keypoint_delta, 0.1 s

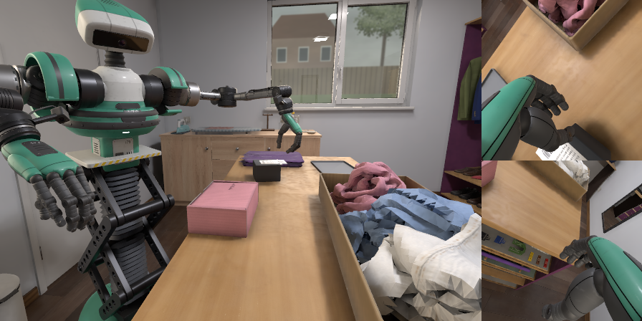R -304 184 418, 0 100 -1, 95 -1 -31, 78, tips 15 0 124, 21 93 126, 4 94 125, -12 94 121, -27 94 107. L 174 174 1041, -38 92 12, -86 -40 33, 26, tips 15 -26 124, 21 -67 125, 4 -68 125, -12 -68 122, -27 -70 109. Base. Camera 1131, 0 21 98, 100 1 0

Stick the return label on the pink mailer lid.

R500500500495500501504500499t500501500i500500500m500500500r500500500l500502500 L539512552469479484459486500t500500500i500500500l500500500 B500500500
